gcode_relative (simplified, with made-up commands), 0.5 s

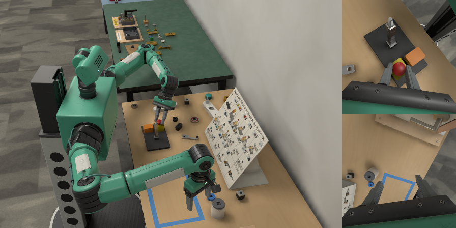R 545 -504 243, 0 0 -100, -71 -70 0, 80. L 353 181 70, -25 -44 -86, -87 50 0, 30. Base. Camera 497 -1443 1325, -4 80 -60, 100 5 -1

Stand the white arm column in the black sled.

T1 G91 G1 X0.1 Y0.4 Z0.1
T2 G91 G1 X-0.2 Y-0.5 Z-0.2 A-0.1 B-0.1 C0.2 S41.2
